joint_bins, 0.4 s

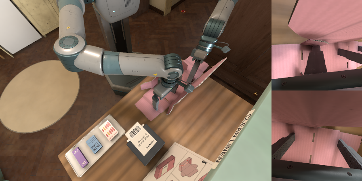R joints 93 20 -98 79 91 -80 46, 711 -87 16, 7 1 -100, 21 -98 0, 126. L joints 85 39 -91 101 -100 54 -93, 692 90 24, 31 -45 -84, 30 -79 53, 0. Torso joints 632. Base. Camera 870 -313 633, -41 18 -89, 51 86 -6

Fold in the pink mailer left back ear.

128 128 128 128 128 129 128 251 151 117 125 126 152 166 121 0 130 128 128 128
